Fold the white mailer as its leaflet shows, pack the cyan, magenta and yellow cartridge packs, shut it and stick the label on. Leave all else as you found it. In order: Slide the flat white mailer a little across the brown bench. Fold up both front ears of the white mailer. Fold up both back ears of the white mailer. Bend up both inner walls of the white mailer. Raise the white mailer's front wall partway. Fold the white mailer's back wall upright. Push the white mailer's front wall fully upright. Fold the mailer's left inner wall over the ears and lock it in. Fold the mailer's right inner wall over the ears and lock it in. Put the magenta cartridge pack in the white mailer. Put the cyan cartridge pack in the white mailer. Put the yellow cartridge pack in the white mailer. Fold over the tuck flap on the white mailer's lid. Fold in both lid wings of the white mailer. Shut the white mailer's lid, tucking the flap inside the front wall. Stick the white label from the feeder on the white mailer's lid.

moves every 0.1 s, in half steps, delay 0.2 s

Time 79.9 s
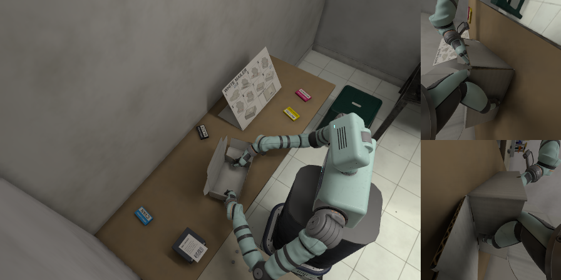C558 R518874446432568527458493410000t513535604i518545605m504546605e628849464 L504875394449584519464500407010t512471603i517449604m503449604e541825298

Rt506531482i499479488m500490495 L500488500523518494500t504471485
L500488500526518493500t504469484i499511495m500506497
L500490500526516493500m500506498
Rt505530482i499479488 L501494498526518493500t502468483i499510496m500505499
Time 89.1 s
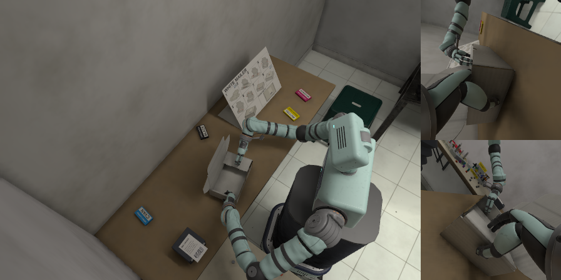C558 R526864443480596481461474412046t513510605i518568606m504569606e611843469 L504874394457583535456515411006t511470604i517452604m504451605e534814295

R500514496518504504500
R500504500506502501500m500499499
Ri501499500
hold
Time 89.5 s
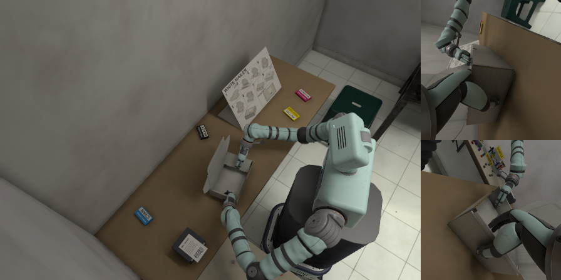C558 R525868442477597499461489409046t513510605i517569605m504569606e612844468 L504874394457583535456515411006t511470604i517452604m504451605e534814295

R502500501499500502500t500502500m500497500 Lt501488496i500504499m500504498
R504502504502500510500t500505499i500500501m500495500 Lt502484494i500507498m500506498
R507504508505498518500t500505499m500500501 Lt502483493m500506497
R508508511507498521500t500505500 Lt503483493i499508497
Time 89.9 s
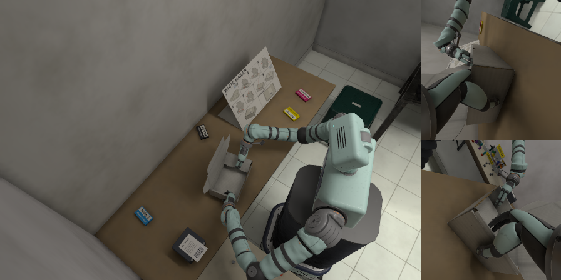C558 R525868443475597499461489409044t513511605i518569605m504567605e614845467 L504874394457583535456515411006t511469604i518452604m504451605e534814295

R506508510506498523500t500504501i500501500 Lm500507497
R506506510498494526500t500503500i500501499m500500499
R508506511492490530500t500504500i500501499e535516479 Li500508497
R507506512490490533500t500504500i500501500
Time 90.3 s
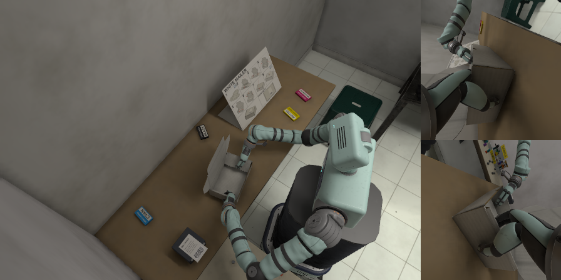C558 R526870444459591501465486407041t513517605i518572606m504568606e621848465 L504874394457583535456515411005t511469604i517452604m503451605e534814295

R508504511491490531500m500499500
R505502507495494520500t500503500m500499500
R501502503496496507500t500504500i500499500m500499500
R499502502497498501500i500499500m500499500
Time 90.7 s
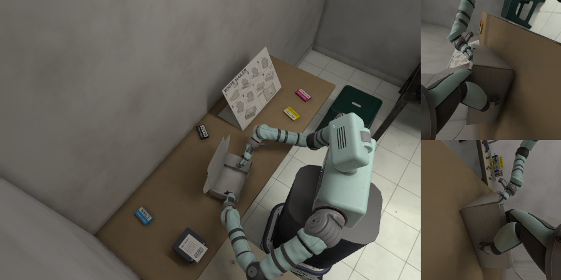C558 R527871446440580492477473407040t513521605i518576605m503571605e627850461 L504874394457583535456515411005t511469604i517452604m503451605e534814295

R499502502497498501500t500503500
R499502502497498501500t500503500
R499504502
R501508503
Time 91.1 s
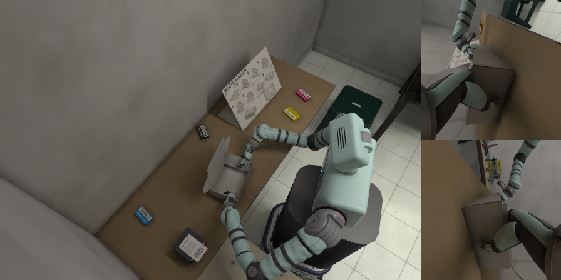C558 R526871446439578489479470407036t513525605i518576605m503571605e626850461 L504874394457583535456515411005t511469604i518452604m503451605e534814295

R501508503m500499500
Rt500505498i500494500m500497499
R502506501500500500500t501512496i500490500m500494499
Rt502517494i500486500m500492499
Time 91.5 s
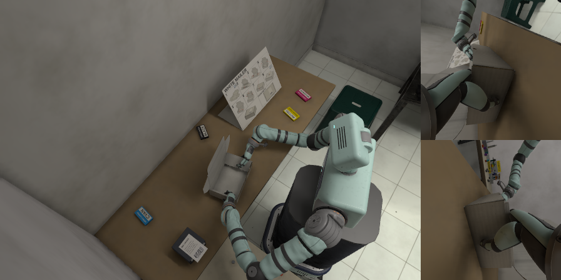C558 R526872446439578488479470407035t513526605i518576605m503571606e626850461 L504874394457583535456515411005t511469604i518452604m503451605e534814295

R501504503
Rt502515494i499492500m500496499
hold
Rt502513495 Lt502484494
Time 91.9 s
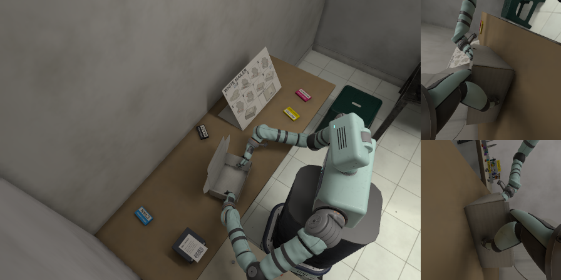C558 R526872446440579489478470407026t513529604i518569605m503566605e626850461 L504874394457583535456515411005t511469604i518452604m503451605e534814296

R501508503t501511496i500496500m500499500 Lt502486495i500507497m501506497
R502512501t501510497i500497500 Lt502487496i500506498
R502514501501500503500t501509497 Lm501505498
R499516502504502500500i500496500 Lt502488496i499505498m500505498
R500518500510504498500
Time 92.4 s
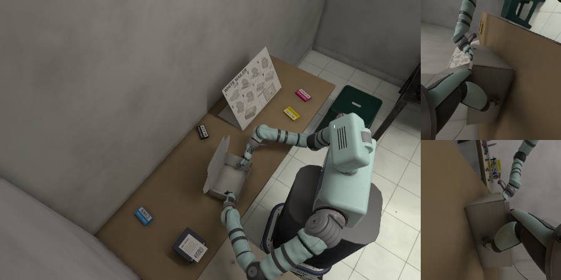C558 R526872446440579489477471407026t512529603i517570605m503566605e626850461 L504874394457583535456515411005t511469604i518452604m504451605e534814296

R500520500515508496500t502508498m501499500 L500510500
R499522497521510495500i500497500
R497524496525514494500t502508498i500495500m500497500 Lt502489496i500504498
R497522496528516494500
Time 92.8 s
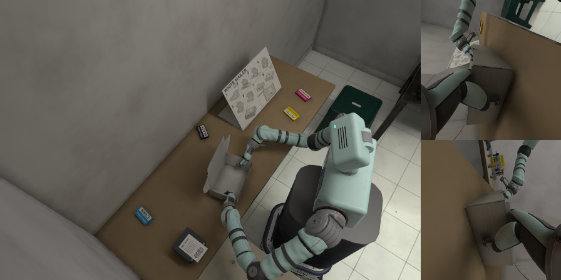C558 R527873446443582498471478407024t512531603i517569605m503567605e626850460 L504874394457583535456515411005t511469604i517452604m504451605e534814296

R496522496529516492500t501508498i500495500m500496500e504504488
R496518498522512495500i500496499e505502498 Li500504499m500504498
Re507502499
hold
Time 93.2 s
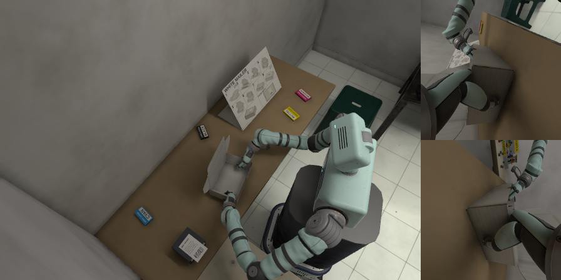C558 R527874446452585520460498409021t512531603i517566606m503564605e625851459 L504874394457583535456515411005t511469604i517452604m504451605e534814296

R499510502502500505500t502509497m500498499
hold
Rt502510497 Li500505498m500505497
R499504502495494506500t503519492i500490499m500495499 Lt503479491i499512495m500508496
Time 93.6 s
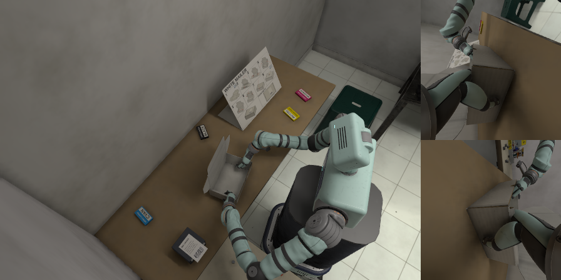C558 R527874446452585522458500409020t512532603i517565605m504563605e626851459 L504874394457583535456515411005t511469604i517452604m504451605e534814296

R500496504486486511500t504529484i500483496m500491497 Lt505469484i499518491m501512494
R500494504480482514500m500491498
R500492504475482514500t504532483i500484496m500492498 Li500518491m501512494
R502494505474482516500t503533481i500487497 Lt505470483i499518491
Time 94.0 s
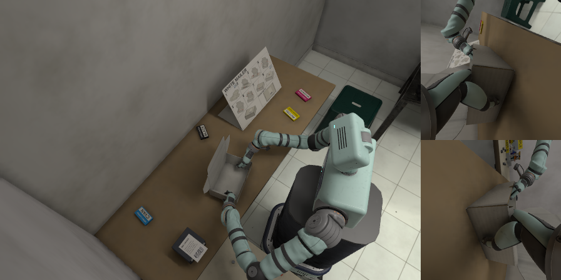C558 R527874446448584514463492407015t514532604i517561604m504560604e627850462 L504874394457583535456515411004t511468604i517453604m504451605e534814295

R501500503474480516500i500489497m500496499
R500500500482486514500t502533481i500487496m500494498
R500500500491492509500t501533481
Rm500495499
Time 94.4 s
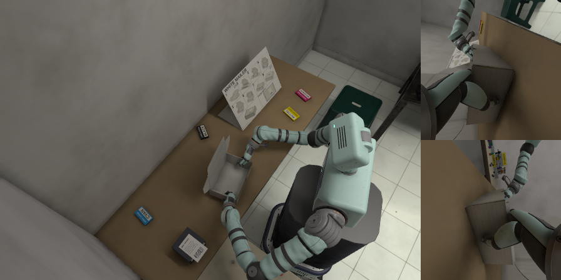C558 R526873446442581494474475407013t515532604i518558604m503558604e627849465 L504874394457583535457515411003t511468604i517453604m505452605e534814295

hold
Rt501534481i499489497 Lt505471484m499511494
R500506500t499529486i499493499m501497500 Lt504476489i499514494m498509496
R500510500492490507500t498525489i500496500m501499500 Lt504480491i499511495m498508496
R500514500495492506500t497522491i500498500m501500500 Lt503483493i500509496m499507497
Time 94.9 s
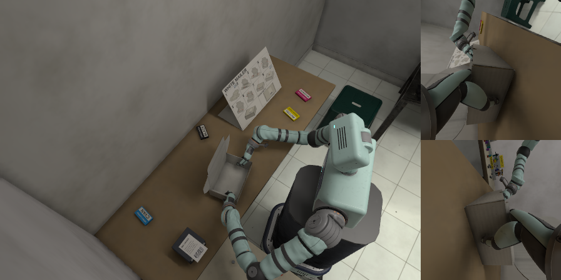C558 R526873446441581494474474407013t515532604i517558604m503557604e627849465 L504874394457583535457515411003t511468604i517452604m505451605e534814295

R500518500500496504500t501520492i500496499m500498499 Lt503485494i500508497
R500520500504498502500t501518493i500496499m500498499 Lt503486495i500507497m501506497
R501522498509502500500t501517494i500497499 Lt503487495
R499522497516506499500t500515495i500498500m500499500 Lt503487496i500506498
